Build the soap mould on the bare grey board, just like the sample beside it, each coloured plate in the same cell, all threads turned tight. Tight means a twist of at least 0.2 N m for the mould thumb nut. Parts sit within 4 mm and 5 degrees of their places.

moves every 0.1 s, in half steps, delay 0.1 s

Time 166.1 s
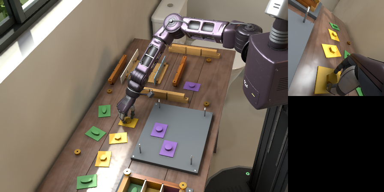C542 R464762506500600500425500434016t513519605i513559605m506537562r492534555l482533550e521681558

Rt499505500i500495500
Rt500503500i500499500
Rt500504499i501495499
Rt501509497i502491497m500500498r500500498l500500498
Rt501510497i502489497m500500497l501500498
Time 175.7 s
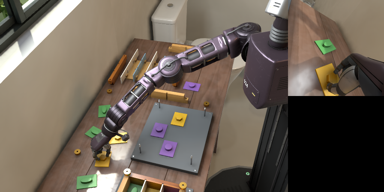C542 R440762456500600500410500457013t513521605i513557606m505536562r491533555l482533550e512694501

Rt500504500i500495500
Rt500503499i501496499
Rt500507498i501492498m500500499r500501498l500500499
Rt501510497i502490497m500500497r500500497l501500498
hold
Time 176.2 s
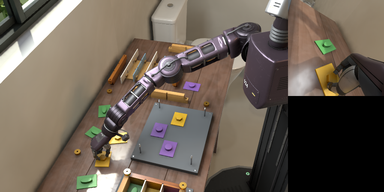C542 R440762456500600500410500457011t513522604i513555605m505536561r491534554l482533549e512694501

Rt501511497i501489497m500500497r500500498l501500498
Rm500500497r500500498l501500498
Rr500500498
Rm500500497r500500498l500500498
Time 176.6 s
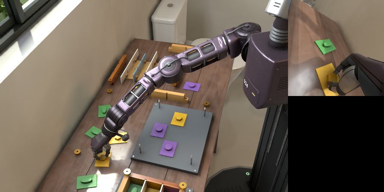C542 R440762456500600500410500457010t513523604i513555605m505536557r491534552l483533547e512694501

hold
R502498499m500500498r500500498l500500498
R502478499
R505452497m500501498r500501498l500501499
R519422498500502500500
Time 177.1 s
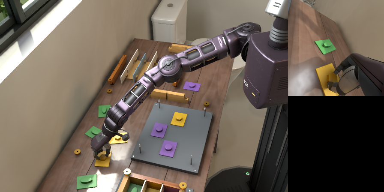C542 R440761456500600500410500457010t513523604i512555605m505536554r492533549l482533544e512692502

R541408500
R569412503500506500500
R596432503500508500500m500501500r500501499l500501499e495398561
R613462503500510498500e503420548
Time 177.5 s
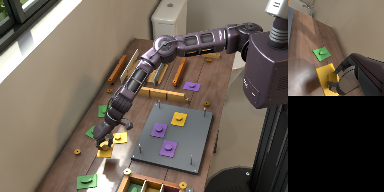C542 R447745456499600500409499459011t513523604i512555605m505537553r492534548l482534544e508675514

R621484501500510498500
R623496501500510498500
R625500502500510498500
R625502502500510498500e503486513
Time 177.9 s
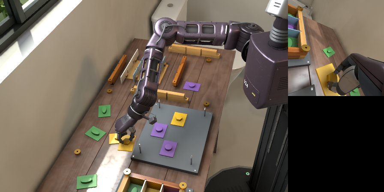C542 R470739456499600500406499465011t513523604i512555605m505538553r492535547l482535543e509665522

R623504501500510498500e502486500
R625502502500512498500e500490490
R623504501502512499500e498494473
R624512500502510499500e499484446
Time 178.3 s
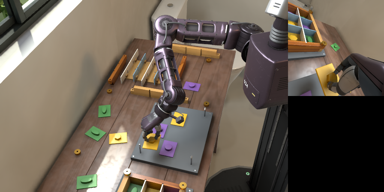C542 R494739457499600499404499472011t513523604i512555605m505538553r492535547l482535543e509664523

R617524500502510499500e500478424
R600548502502508499500e501504422
R574568500500506498500e504528425
R543570500e506534444
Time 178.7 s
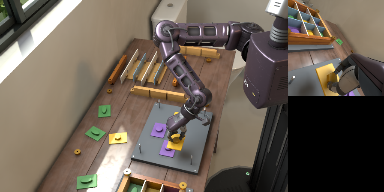C542 R516743457499600500402499479011t513523604i512555605m505538553r492535547l482535543e509663510

R519552498500502500500e504526466
R508534500e501518488
R504522499e501510494
R502514500
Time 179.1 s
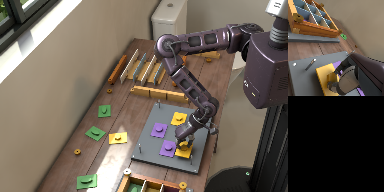C542 R522754457500600499402500480011t513523604i512555605m505538553r492535547l482535543e509671502

R502508499
R502504499
hold
hold
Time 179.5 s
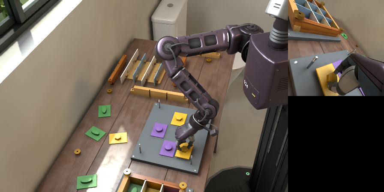C542 R522756457500600500402500480011t513523604i512555605m505538553r492535547l482535543e509672502

hold
R500508498
R500512498500498502500
R500514498
R500510498
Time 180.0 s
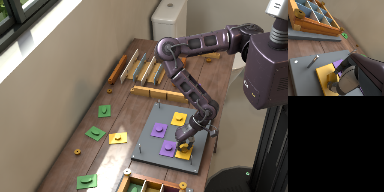C542 R522757457499600499402499479011t513523604i512555605m505538553r492535547l482535543e509674502

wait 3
Rt500505499i501494499
Rt500499500i500499500
Rt500498500i500502500
Rt500496500i500504500
Rt500492500i500509500m500500502r500500501l500500501
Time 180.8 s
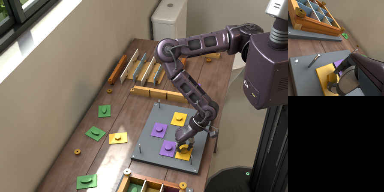C542 R522758457499600499402499479015t513520604i512558606m505538553r492535547l482535543e509674502

R502504499m500499505l501498502
Rm500500505r500499505l501498504
Rm500500505r500499504l500499503
Rm500499504l500500502
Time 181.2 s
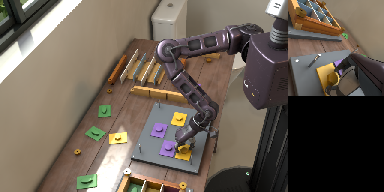C542 R522758457499600499402499479025t513514604i512565606m505538558r492534550l482533546e509674501

Rm500499504r500500502l500500501
R498486501l500500501
R493462502r500500502l500500501
R469452511r500500502l500500501e498436534
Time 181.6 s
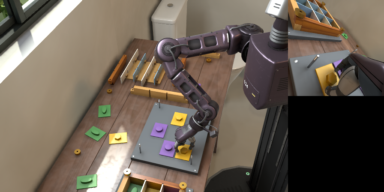C542 R521756457499600499402499479025t513513604i512566606m505537562r492534553l482533548e509674502

R435466523500504500500l501500501e496436557
R403484534500506500500r500500502l501500501e500452568
R391498539500508500500l500500501e500470576
R390502539500506500500l500500501e501494581
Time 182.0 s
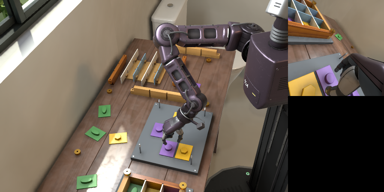C542 R507750462499600499402499482025t513513604i512566606m505537562r492534555l482533549e509664511

R392504537500506500500l500500501e503522589
R390504537500506500500e506536586
R391506539500506500500e509542572
R391504539501506502500e508530551
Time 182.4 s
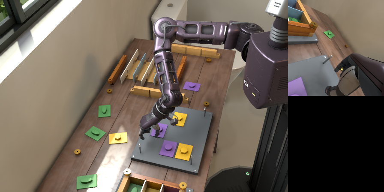C542 R485750470500600500401500486025t513513604i512566606m505537562r492534556l482533550e509667527

R394506538501506502500e506528534
R394506536500508502500
R396514536500508500500
R412520530
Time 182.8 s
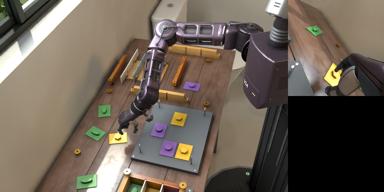C542 R461752480500600500400500492025t513513604i512566606m505537562r492534556l482533550e511675534

R446538518
R476538506
R494522501
hold
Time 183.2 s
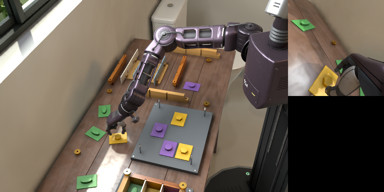C542 R453758482500600500400500492025t513513604i512566606m505537562r492534556l482533550e510680532

hold
R502502499500502500500
R502502499
R502504499
R504512499
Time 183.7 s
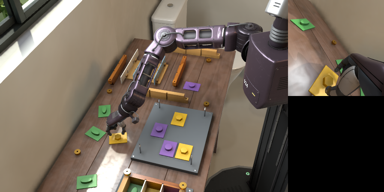C542 R453758482500600500400500493025t513513604i512566606m505537562r492534556l482533550e510680532

R504520499
R505522497
R505518497
R502510499
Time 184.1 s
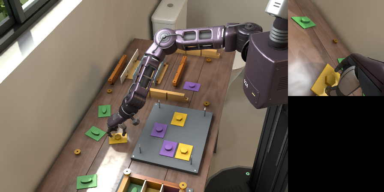C542 R454761482500600500400500493025t513513604i512566606m505537562r492534556l482533550e510683531

hold
hold
hold
Rt500505500i500494499
hold
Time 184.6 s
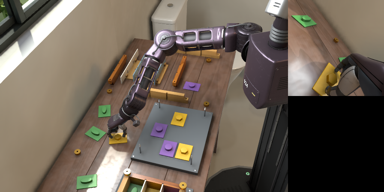C542 R454762482500600500400500493025t513513604i512565606m505537562r492534556l482533550e510683531

Ri500495500
Rt500504500i500496500
Ri500496500
Rt500504500i500495500
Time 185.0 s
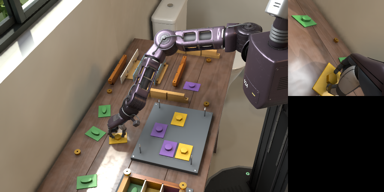C542 R454762482500600500400500493017t513519604i513559605m505537562r492534556l482533550e510683531

Rt500504500i500496500
Rt500504500i500496500
Rt500501500i500498500
Rt500505499i501494499m500500499r500500499l500500499
Rt501509498i502490497m500500497r500500497l500500498
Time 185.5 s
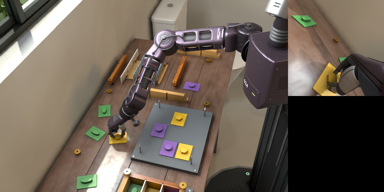C542 R454762482500600500400500493013t513521605i513556606m505537562r492534556l482533550e510683531

Rl501500498
Rt500511497i501489497m500500497l501501498
Rm500500497r500500498l501501498
Rt501511497r500500498
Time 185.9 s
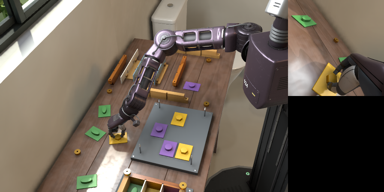C542 R454762482500600500400500493011t513522604i513555605m505537559r492534553l483533547e510683531

Rm500500497r500500498l500500498
hold
R502498499m500500498r500500498l500500498
R504482499m500500498r500500498e499474506
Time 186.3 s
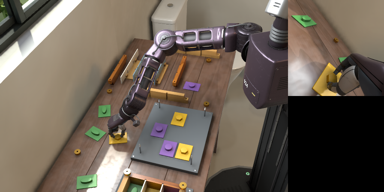C542 R454762482500600500400500493011t513522604i513555605m505537555r492534551l482534545e510683531

R511462499500496500500e500458516
R537448499502480500500m500501498r500501498l500501499e505448538
R568448498502462500500e513446563
R593462498500448500500
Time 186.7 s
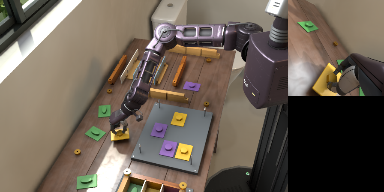C542 R458754482500600501401500485011t513522604i513555605m505537553r492535549l482534544e511677534

R607480500498442500500e528482579
R610490498500440500500r499501499l500501499e530492571
R610494498500440500500e528486561
R610492496500438498500e529486557
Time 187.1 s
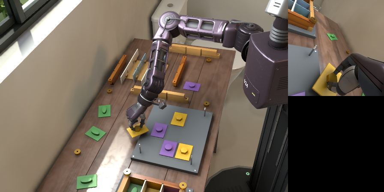C542 R481749482499600500417499444011t513522604i513555605m505538553r491536547l482535543e517673551

R610494498500438498500e529492550
R610494498500440498500e528494546
R608496498500440498500
R597510497500446498500e517502525
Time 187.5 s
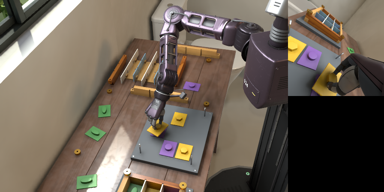C542 R499748482500600501442500418011t513522604i513555605m505538553r491536547l482536543e521673558

R579526497500456500500e514520518
R550534498500472500500
R525532498500486498500
R509526498
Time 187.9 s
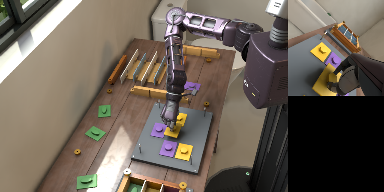C542 R513752482499600500466500406011t513522604i513555605m505538553r491536547l482536543e524676562

R504520499
R502512499
R500506498
R501504496
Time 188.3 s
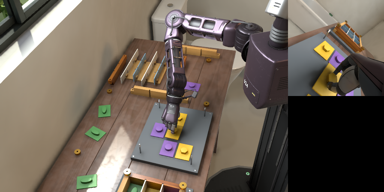C542 R513755482500600501466501406011t513522604i513555605m505538553r491536547l482536543e523678561

hold
hold
hold
R500508500496496499500
R500512500494494499500
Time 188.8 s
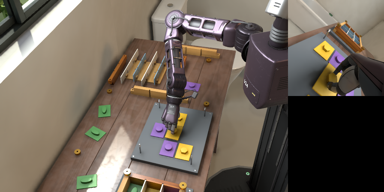C542 R513756482501600500467500405011t513522604i513555605m505538553r491536547l482536543e523679561

R500514500
R502512499499498498500
hold
hold
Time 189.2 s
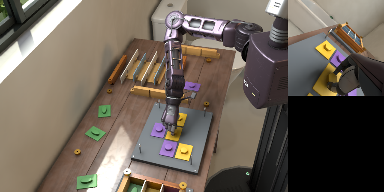C542 R513758482502600498469499405011t513522604i513555605m505538553r491536547l482536543e523679561

hold
Rt500508499i502491498
Rt500503499i501497499
Rt500499500i500501500
Rt500497500i499503500
Rt500495500i499505500
Rt500493500i500508500m500499504r500500501l500499503
Rt500496500i500506500m500500505r500498505l501498504
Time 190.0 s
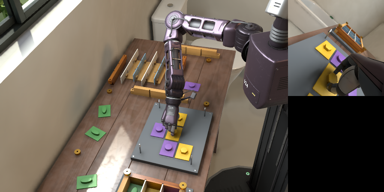C542 R513758482502600498469499405017t513518604i512559605m505538553r491536547l482536543e523679561

Rm500500505r500499504l501497504
R500498498m500500505l500499504
R496474501500502500500m500499504r500500502
R484452508500508500500m500499504l500500502e514466520
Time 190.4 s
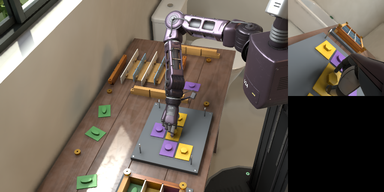C542 R513757482502600498469499405023t513515604i512564605m505537559r491534551l482533547e523679561

R450456527501522502500r500500502
R419476544501536502500r500500502
R398494553502544500500l501500501
R392502556500546500500
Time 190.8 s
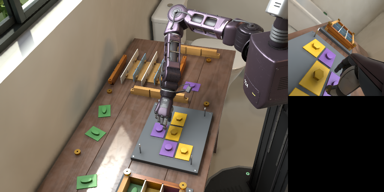C542 R502750488501600498453499412022t513515604i512564605m505536562r491534554l482533549e527674566

R392506556500546500500r500500501
R392506556501548502500
R394504554501546502500
R396504555502546500500e489494487
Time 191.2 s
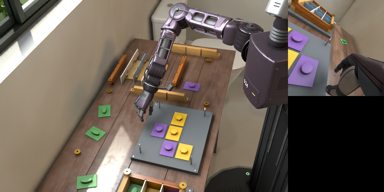C542 R480750500501600498428499431022t513515604i512564605m505536562r491534555l482533550e527675566

R393504556502548500500e483494477
R394504554504546501500e480498472
R392506556503548503500e476506465
R393506556501546502500e470506455
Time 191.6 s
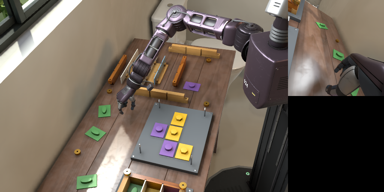C542 R459751512501600499410500457022t513515604i512564605m505536562r491534555l482533550e522675560

R393508556502546500500
R401512552502544500500
R427530536502532500500
R460542521501518502500
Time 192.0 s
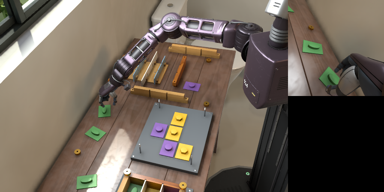C542 R440752522501600499401500483022t513515604i512564605m505536562r491534555l482533550e517678551

R484534506501508502500
R496516501
hold
hold
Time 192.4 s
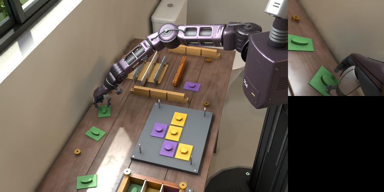C542 R435758525500600500400500492022t513515604i512564605m505536562r491534555l482533550e515684545

hold
R505512497
R505522497502500500500
R504524499
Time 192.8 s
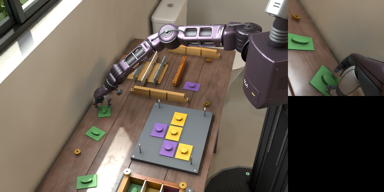C542 R435760525500600500400500492022t513515604i512564605m505536562r491534555l482533550e515686544

R502516499
R502510499
hold
hold
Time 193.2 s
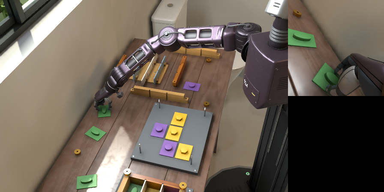C542 R435762525500600501400500492022t513515604i512564605m505536562r491534555l482533550e515687544

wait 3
R500498500
hold
hold
R502500499
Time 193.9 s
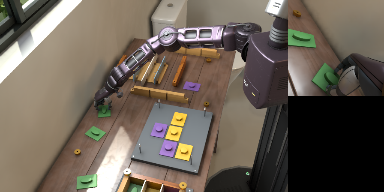C542 R435762525500600501400500492022t513515604i512564605m505536562r491534555l482533550e515687544

hold
hold
Rt500505500i501494500
hold
Ri500494500
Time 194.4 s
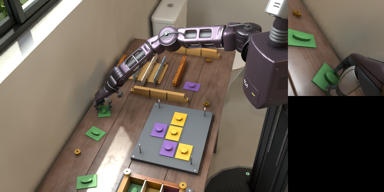C542 R435762525500600501400500492021t513516604i512563605m505536562r491534555l482533550e515687544

Rt500504500i500495500
Ri500495500
Rt500504500i500494500
Rt500504500i500494500
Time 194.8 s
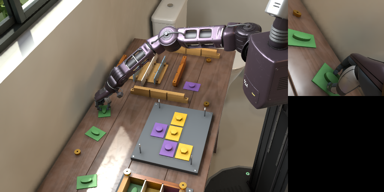C542 R435762525500600501400500492011t513522604i513555606m505536562r491534555l482533550e515687544

Rt499504500i500494500
Rt500502500i501496499
Rt500506498i501492497m500500498r500500499l500500499
Rt501511497i502489496m500500497r500500498l500500498
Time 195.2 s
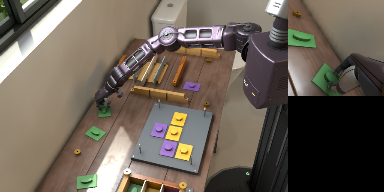C542 R435762525500600501400500492009t513523605i513552606m505536562r491534555l482533550e515687544

hold
Rt501512497i502490497m500500497r500500498l501500498
Rm500500497r500500498l501500498
Rr500500498
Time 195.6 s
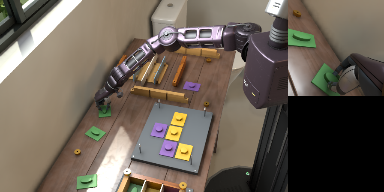C542 R435762525500600501400500492008t513523604i513551605m505536559r492534553l482533548e515687544

Rm500500497r500500498l500500498
hold
R502498499m500500497r500500498l500500498
R505480497500498500500
R512458495500492500500
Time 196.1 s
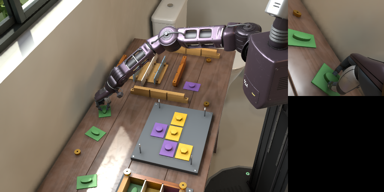C542 R435762525500600501400500492008t513524604i514551606m505537555r492534550l482533545e515687544

R531446485500476500500t502511497m500501499r500501498l500501499
R554448474500458500500e526446562
R570466466500444500500e528462561
R575484463500440500500e528480552
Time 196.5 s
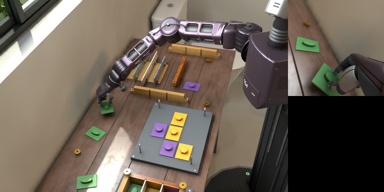C542 R440753522500600501403500477008t513524604i514551606m505537553r492535548l482534544e518679552

R577496461500438500500e528492546
R577498461500438500500i501489496m500500499r500501499l500501499
R577496461500438500500
R576496461500440500500
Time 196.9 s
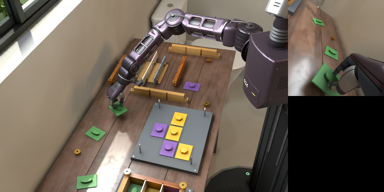C542 R455751515499600501420500440008t513524604i514551606m506538553r492535548l482534544e523677561

R577498461498438500500
R577498461499438498500
R576498461500440498500
R576498461500440500500
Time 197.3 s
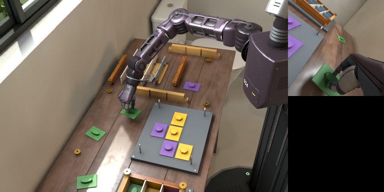C542 R471749507499600500456500410008t514524604i513551605m506537552r492536547l482535543e528681566

R576498461500438500500e501500502
R575498463500438498500
R576498461500440498500
R576498461500440498500
